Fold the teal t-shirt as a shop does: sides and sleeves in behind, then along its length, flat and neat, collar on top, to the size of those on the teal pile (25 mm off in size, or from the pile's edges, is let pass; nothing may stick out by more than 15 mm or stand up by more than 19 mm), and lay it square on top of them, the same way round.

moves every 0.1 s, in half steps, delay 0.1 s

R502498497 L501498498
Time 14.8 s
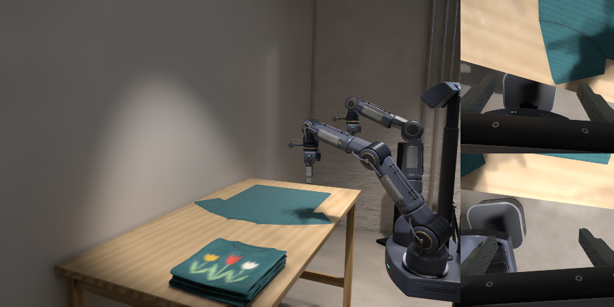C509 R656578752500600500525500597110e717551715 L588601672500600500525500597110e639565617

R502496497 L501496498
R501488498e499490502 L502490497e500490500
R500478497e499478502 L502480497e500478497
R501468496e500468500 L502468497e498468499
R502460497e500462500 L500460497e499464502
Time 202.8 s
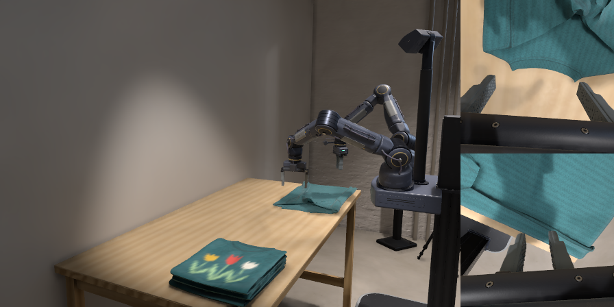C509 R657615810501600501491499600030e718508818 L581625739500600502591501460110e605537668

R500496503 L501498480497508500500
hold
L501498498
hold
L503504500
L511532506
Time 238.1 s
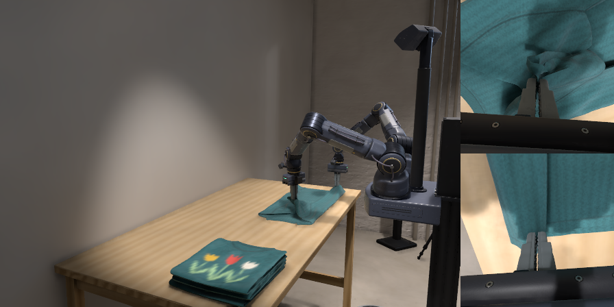C509 R658645825500600500412500547002e713533805 L578639725503600505584495554004e586541655

R489516504 L479534517493506505500
R490514502 L483528512496504505500
R494508501 L488518508496504505500
R497504500 L493510505
L497504500
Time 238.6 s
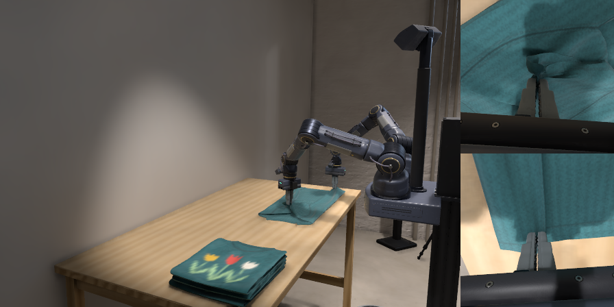C509 R656649826500600500412500547002e711536807 L574646729500600500587500550004e586546662

hold
hold
R501498498
hold
hold
L500498497
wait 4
R498502499 L498502499
R498508499 L496508502
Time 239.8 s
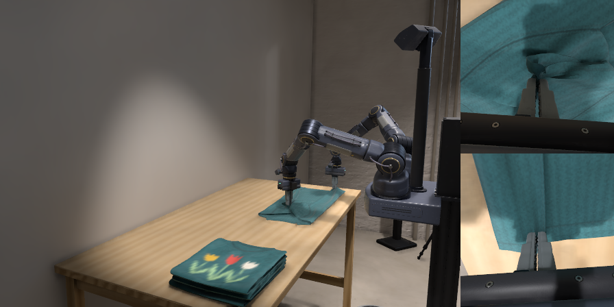C509 R656649826500600500412500547002e711537807 L573646729500600500587500550004e586547663

R497512500 L493514505
R497514500 L495514506
R496512499 L496512505
R497508500500500500510 L496510502500500500506
R497504500500500500508 L497506500
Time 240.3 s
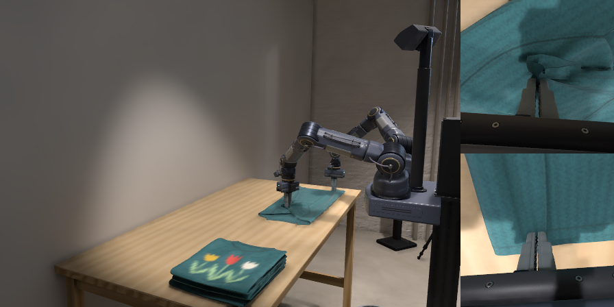C509 R655652826500600500412500547002e709539808 L572649731500600500587500550004e586550665

R494502501500500500516 L500502500500500500514
R492498501
R493498502502500501516 L500498497500500500512
R493498502
R493498502500500500524 L501498496500500500508
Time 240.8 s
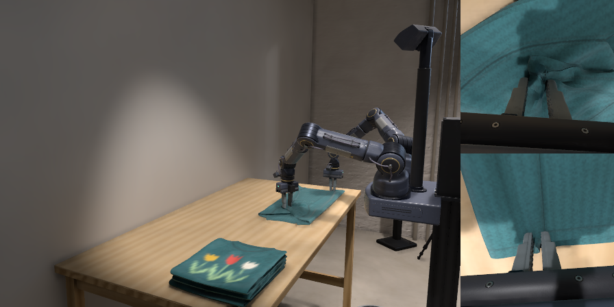C509 R653653827499600500412500547016e708541809 L571650731500600500587500550026e586551665

R492498504
R492498504500500500506 L501498498500500500506
R493498499
R494498501
R497498500
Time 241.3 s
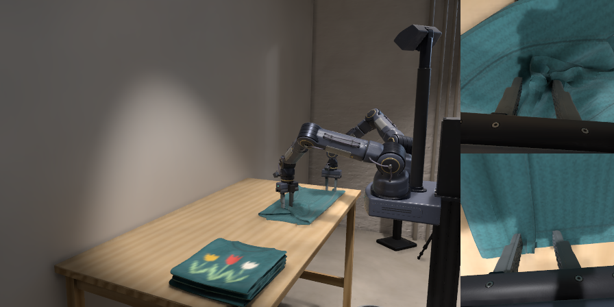C509 R651653829500600500412500547040e706542809 L571650731500600499587500550040e586551665

hold
hold
R500496497
R500484497 L501484496
R497470498 L502466494
R497462498 L503456493
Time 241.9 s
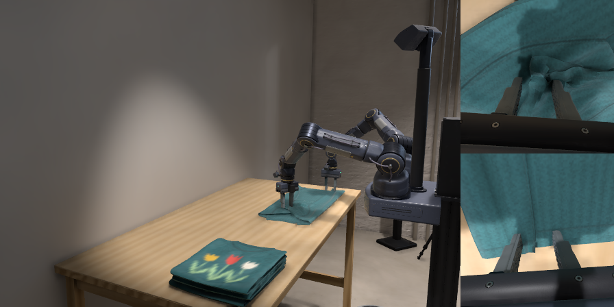C509 R651652829500600500412500547040e706542809 L571649731500600499587500550040e586550665

R496464499e507486495 L503458493e501482486
R496464499e507488495 L502458494
R496466499e504488495 L502460491
R484476500 L503466484500496500500
R473488504 L503472474500492500500
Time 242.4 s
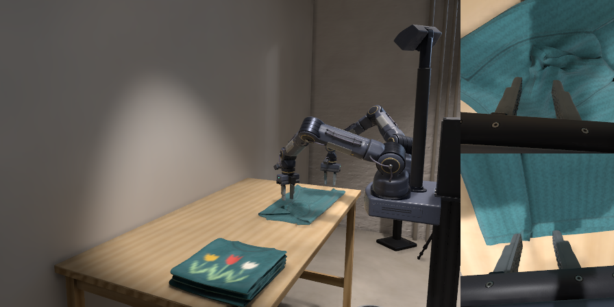C509 R649643829500600500412500547040e708537807 L572637729500600500586500550040e587542660

R461492507 L505472465500488500500
R456492511 L507468459500486500500
R450490511 L506462454500484500500
R447490512 L506460451500482500500
R443490513 L507458449501482498500
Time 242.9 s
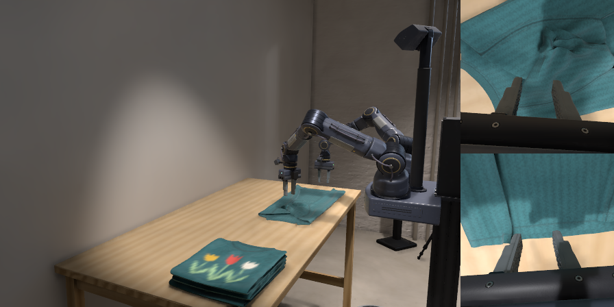C509 R639641832500600499412500547040e701540808 L573630721500600500581501559040e589535653

R442490515 L506458448501482498500
R445490515 L506458451500482500500
R446490513 L506458451500482500500
R450490511 L508462452500484500500e518474458
R454492512 L507466457498486499500
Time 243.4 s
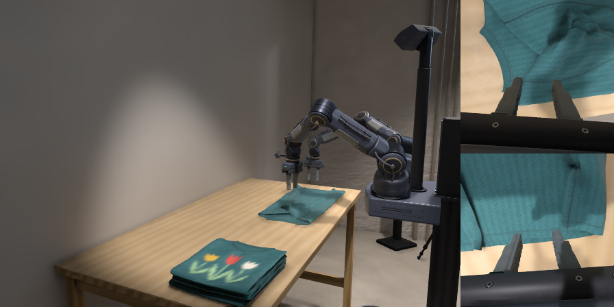C509 R622639836500600499412500547040e687547807 L574618707500600500568500573040e595522638

R461492510 L504472463498488499500
R468494508 L504476470500490500500
R482494503 L502484481500494500500
R494496501 L502494494
hold
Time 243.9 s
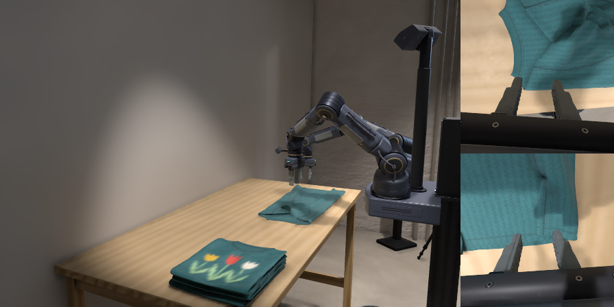C509 R614637839500600500412500547040e680551806 L575612700500600500562500579040e598518633

hold
R503504500 L501514511500502500497
R502508501 L500528528500506500492
R500514503 L499542543500508500500
R499514504500500500497 L498548547500510500486
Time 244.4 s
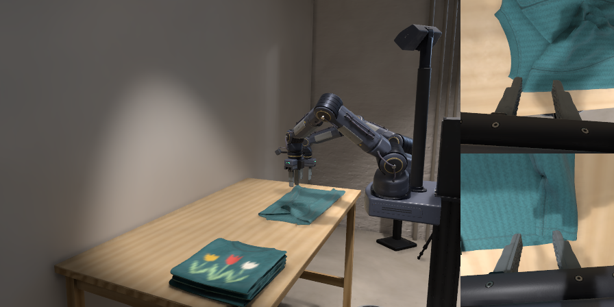C509 R614638839500600500412500547040e680552806 L575615703500600500563500577040e596520636

R501516506 L499554553502510501500
R501518506 L498556557502510501495
R500518503 L499558558500512500500
R499518504 L499558558500512500495
R499516504 L499554553502510501500e483556553
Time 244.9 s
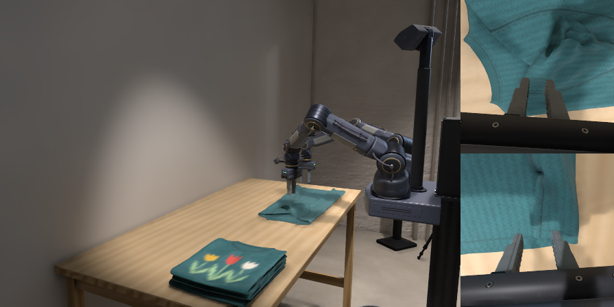C509 R614644841500600500412500547037e678557806 L574632719501600499571500570016e589535654

R500514503 L497548549502510501496e487554548
R500512503 L499542543502510501500e491548544
R502512501 L499534533
R501510498 L501526518502504501500
R501508498 L501520506
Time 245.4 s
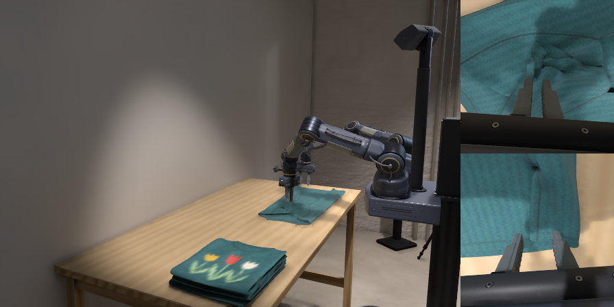C509 R613648842500600499412500547037e677559806 L574643730500600500576500565012e587544663

R501508498e500514500 L501518498
R501512498e499520502 L500520497
R502514497 L500520497
R502514497 L501522498
R500510497 L502520497
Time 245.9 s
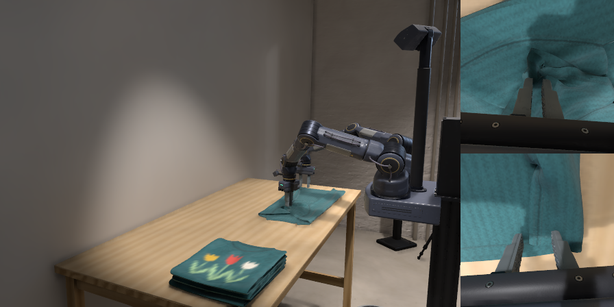C509 R614651842500600499412500547037e677562807 L574649731500600500577500564012e586548665

R500508497 L502514497
L500508497
R502500497
hold
hold
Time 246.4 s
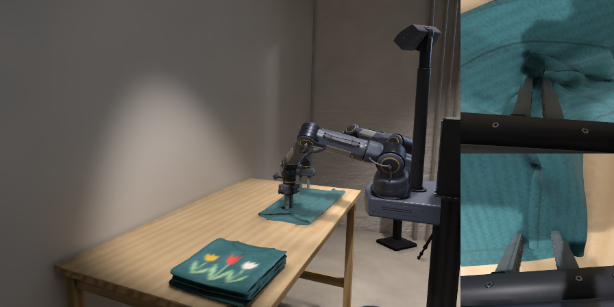C509 R613654842500600500412500547037e677564807 L574652731500600500577500564012e586550666

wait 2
R501500498 L504500501500500500508
R501500498500500500495 L507500503500500500516
R502500497 L509498505
R504498495500500500491 L509498505500500500524
R507498495 L509498505
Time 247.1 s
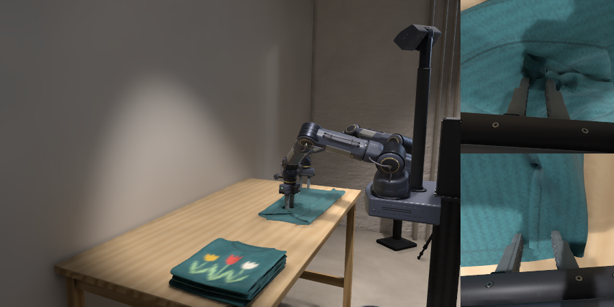C509 R614654842500600500412500547037e677564807 L575652732500600500577500564035e586550667

R507498495501500498487 L507500503500500500509
R507498495 L507500503
R505498497500500500494 L507500503500500500508
R505498497 L509498505
R507498495500500500496 L509498505500500500508
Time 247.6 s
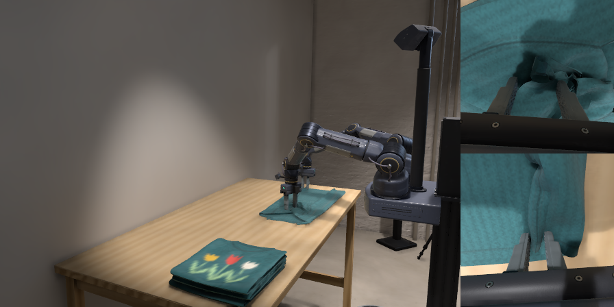C509 R615654842500600500412500547019e678563807 L577652734500600499577500564052e587550669

L509498505
R505498497500500500496 L507498503500500500508
R505498497 L507498503
R505498494502500501497 L507500503502498501508
R505498494 L507500503
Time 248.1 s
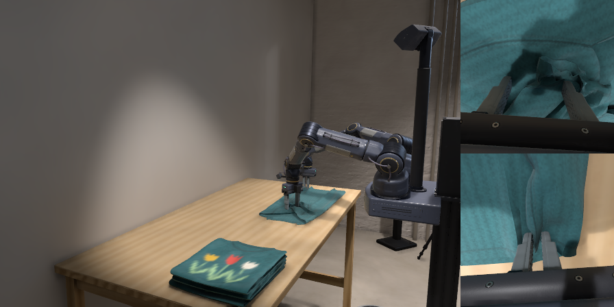C509 R616654841500600500412500547007e679562807 L579652735500600499577500564074e588550670

R507498495500500500495 L507498503500500500508
L509498505
R504498495 L509498505501500498508
L509498505
L507498503500500500508
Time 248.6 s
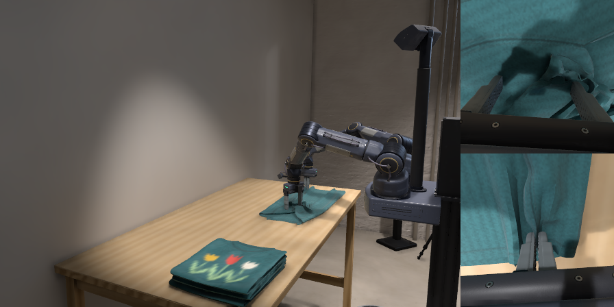C509 R617654841500600500412500547003e680561808 L581652737500600500576500564092e588550672

L509500505
L507500503500500500508
L507500503
L507498503
hold
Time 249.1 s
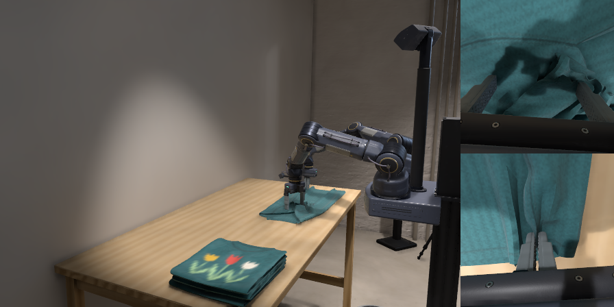C509 R617654841500600500412500547003e680561808 L582652738500600500576500564108e589550673

hold
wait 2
R501494498
R501488498502500504500
R499478502503500505500
R496468505504500508500
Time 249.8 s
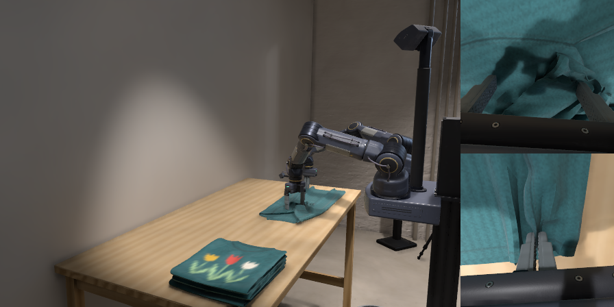C509 R617652841498600501412498547003e682559808 L583652739500600500576500564108e589550674

R492462507505500509500
R490458510507500511500
R486454512507500513500
R483452515507500516500
R478452518507500516500
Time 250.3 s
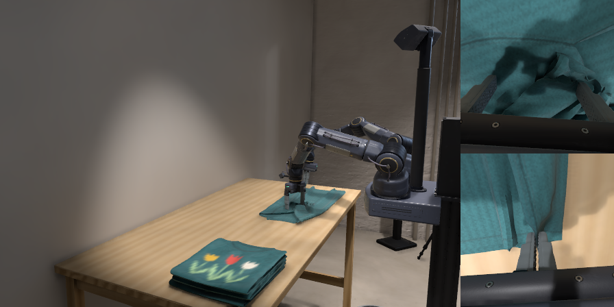C509 R614642844488599506412487547003e686551808 L583652739500600500576500564108e589550673

R475456518509500515500
R474464520509500515500
R471470520509500515500
R473476522507500513500
R472480519507500513500
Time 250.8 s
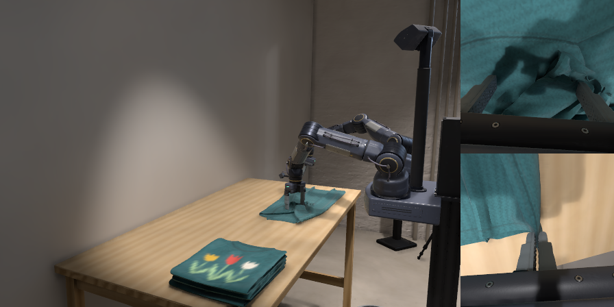C509 R607633850475596513415472545003e687549808 L583652739500600500576500564108e589550673

R476488517506500512500
R482492513505500509500
R485494509505502507500
R489496504503500505500
hold
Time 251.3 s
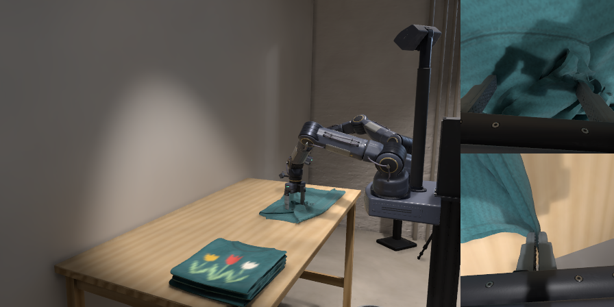C509 R602631854468593517418464544003e686550808 L583652739500600500576500564108e589550673

hold
R501496498
hold
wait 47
R508498496500502497500e504506501
R516498493498502496500
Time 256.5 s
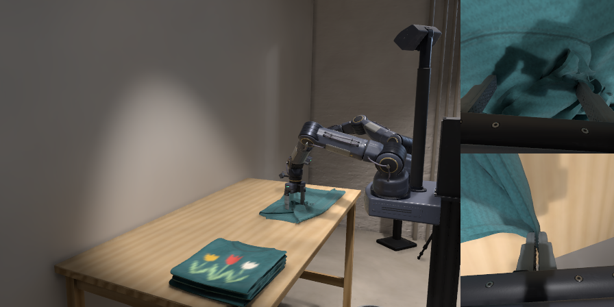C509 R601631854467593517418463544003e686551808 L583652739500600500576500564108e589550673

R522498489497500495500
R524496489496498492500
R526496487496500492500
R528498487495500491500
R531498487495500491500
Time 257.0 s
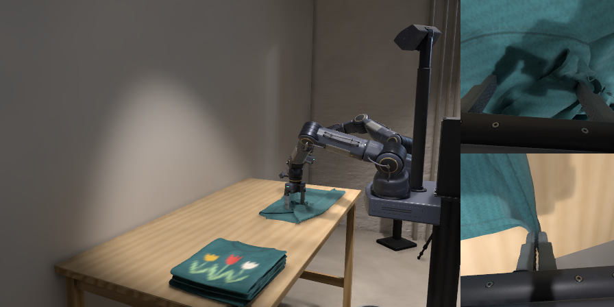C509 R607631852473595514416469545003e688549808 L583652739500600500576500564108e589550673

R531498487495500491500
R532500485496500489500
R534504483494500488500
R534508483494500488500
R535514485493500489500
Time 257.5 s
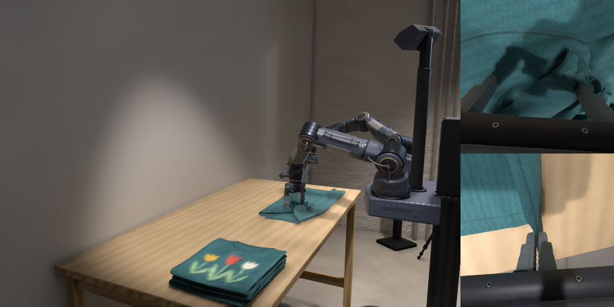C509 R615632849483598509414480546003e691547808 L583652739500600500576500564108e589550673

R532518485493500489500
R532520485494500488500
R530524485494500488500
R527528486495500491500
R527536486495500491500
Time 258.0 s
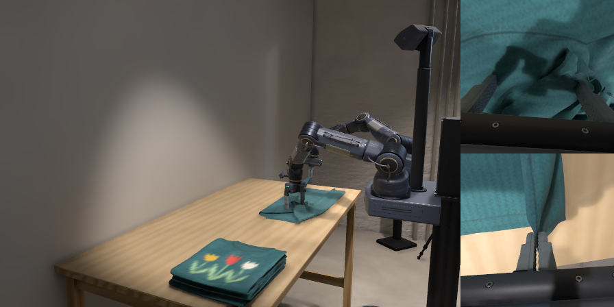C509 R624639845493600503412493547003e691548809 L583652739500600500576500564108e589550673

R526540487495500491500
R522542489496500492500
R517536491498500493500
R511520493
hold
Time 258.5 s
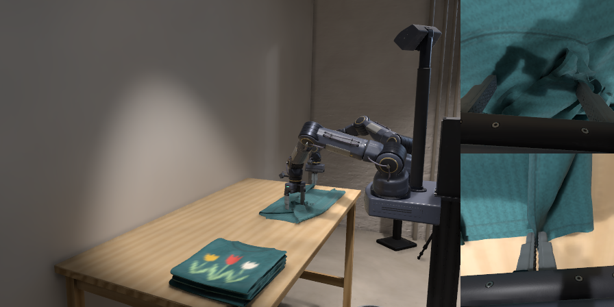C509 R629648843500600500412500547003e690552810 L583652739500600500576500564108e589550673

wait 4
R500496497
hold
hold
hold
R501500498504500508500e517500504
R501504498509500517500
R502508497514500524500
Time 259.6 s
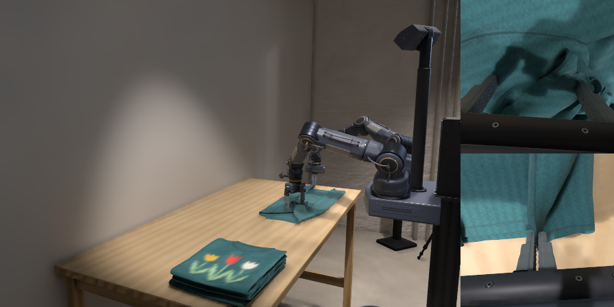C509 R629648843498600501412497547003e692552810 L583652739500600500576500564108e589550673

R501508496516500528500
R500508497515500530500
R500506497515500530500
R501506498514500527500
R501502496511500522510
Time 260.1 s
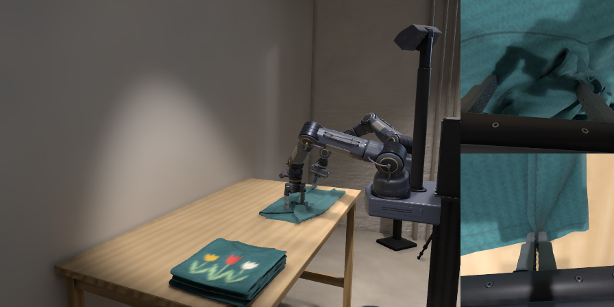C509 R629651843474595514416470545003e702548811 L583652739500600500576500564108e589550673

R498500499506500512507
R494496501503500505517
R493494502
R492492501500500500519
R492494501
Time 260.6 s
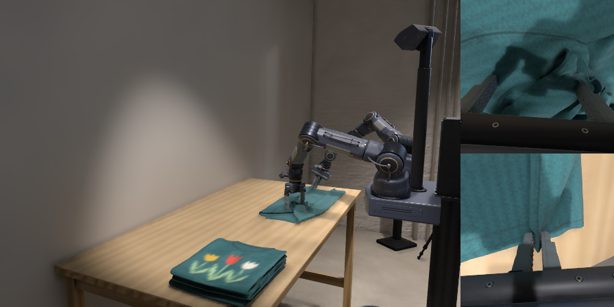C509 R628651843464591519419459543010e705546810 L583652739500600500576500564108e589550673

R492494501
R494494501
hold
hold
R505482494498500496500 L502486497
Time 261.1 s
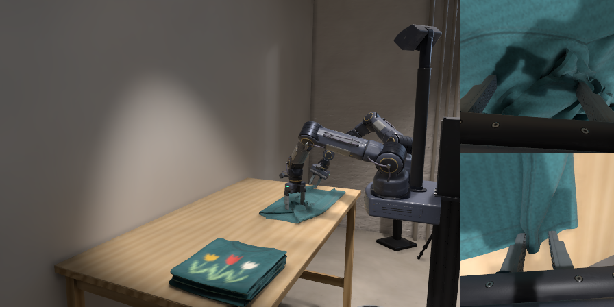C509 R626650844464591519419459543030e704547810 L583652739500600500576500564108e589550673

R509468489498500493504 L501472498e499492492
R510460488496500492500 L501462498
R510460488496500492506 L501460496
R510458488496500492500e509484495 L501462498
R508462483496500492500e507484495 L500466497500500500496
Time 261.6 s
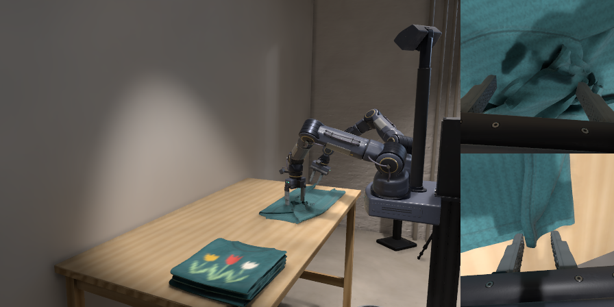C509 R628642842470594516417466544036e706541808 L583645739500600500576500564108e589545671

R502474476495500493500e495484493 L501476493
R492486463497500495500e485486493 L498484486500500500490
R486492450497500495500e478486492 L497486482
R484490443498500493500e472484490 L496484479500500500483
R483490438496500492500 L496482479
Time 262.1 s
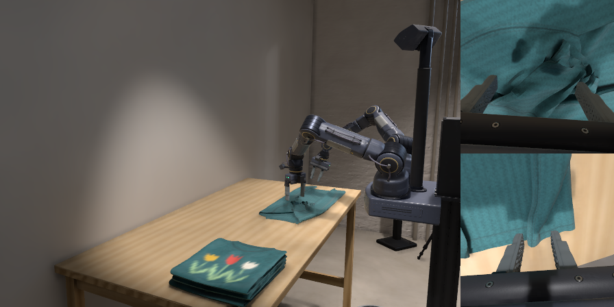C509 R627638834475596513415471545036e704537807 L582640737500600500577500564098e589542669

R481490431496500492503 L496480476500500500492
R479490424496500492500 L496478476
R479490424495500491500 L493478474500500500492
R477488420495500491500 L494478472
R477488420495500491500 L494478472500500500491
